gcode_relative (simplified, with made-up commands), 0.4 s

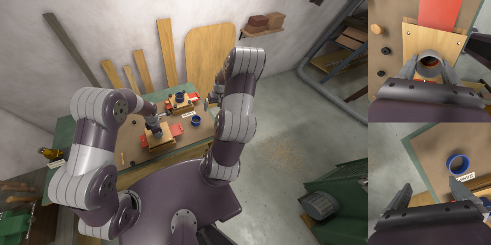R 404 -390 998, 1 0 -100, 23 97 0, 94. L 391 -11 955, 1 -1 -100, -100 1 -1, 61. Base. Camera 7 -28 1612, 50 -20 -84, -37 -93 0

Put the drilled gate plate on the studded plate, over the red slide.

T2 G91 G1 X-0.4 Y0.5 Z-9.8 A0.0 B0.0 C0.0 S51.4
